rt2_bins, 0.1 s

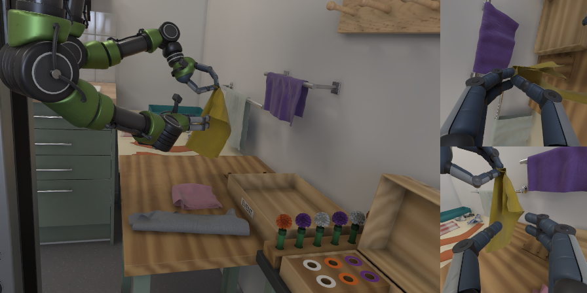R 405 141 225, 76 65 -1, 65 -76 0, 38, tips 0 -28 146, 12 27 147, -12 27 147. L 470 245 321, 86 -36 -36, -43 -14 -89, 0, tips 0 5 141, 12 -7 144, -12 -7 145. Camera 199 -919 455, 25 93 -28, 97 -23 10

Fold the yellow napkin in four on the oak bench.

0 130 132 129 131 124 118 177 128 128 128 128 128 128 128 128 128 130 126 129 128 128 134 255 128 128 128 128 128 128 128 128 128
